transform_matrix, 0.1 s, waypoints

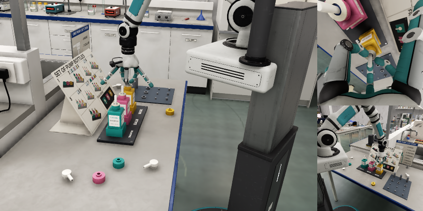R 559 85 144, 0 1 -100, 61 -79 -1, 22, tips 0 -19 132, 113 -37 129, 12 16 132, -11 15 133, -112 -37 130. Base. Camera -357 1007 633, 56 -71 -42, -77 -63 4
matrix: 0.794 0.608 -0.001 0.559 0.608 -0.794 0.011 0.085 0.006 -0.010 -1.000 0.144; gripper: 0.022; thumb: 0.000 -0.019 0.132; index: 0.113 -0.037 0.129; middle: 0.012 0.016 0.132; ring: -0.011 0.015 0.133; little: -0.112 -0.037 0.130
base: 0.000 0.000 0.000

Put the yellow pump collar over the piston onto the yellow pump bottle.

matrix: 0.794 0.608 -0.002 0.559 0.608 -0.794 0.015 0.084 0.008 -0.013 -1.000 0.195; gripper: 0.023; index: 0.112 -0.037 0.130; ring: -0.012 0.016 0.132; little: -0.113 -0.037 0.130
base: 0.001 0.000 0.000
